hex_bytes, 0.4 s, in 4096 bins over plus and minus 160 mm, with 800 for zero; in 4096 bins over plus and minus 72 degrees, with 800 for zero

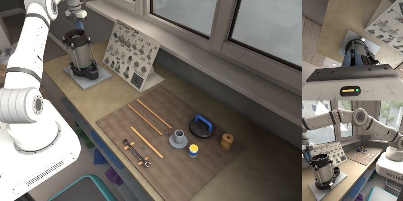R -428 571 1225, -1 100 1, 96 1 -28, 12. Base. Camera 809, 0 68 73, 100 1 0

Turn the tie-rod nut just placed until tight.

8027F28028037FC6DCC05800800800
